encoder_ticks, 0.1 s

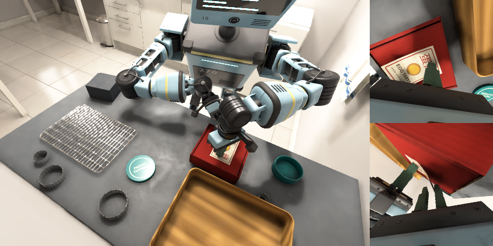R joints 113 22 -82 123 25 -64 10, 517 88 86, 65 62 -43, -65 17 -74, 16. L joints 142 16 -101 77 -75 87 102, 594 71 66, 1 0 -100, 69 -73 0, 0. Torso joints 246. Base. Camera 982 3 628, -65 -12 -75, -24 97 6
3336,2293,1114,3446,2334,1315,2162,16,3660,2235,899,2923,1197,3036,3208,0,246,0,0,2048

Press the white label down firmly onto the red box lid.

3336,2294,1114,3445,2335,1316,2162,16,3657,2234,896,2922,1196,3035,3208,0,246,0,0,2048
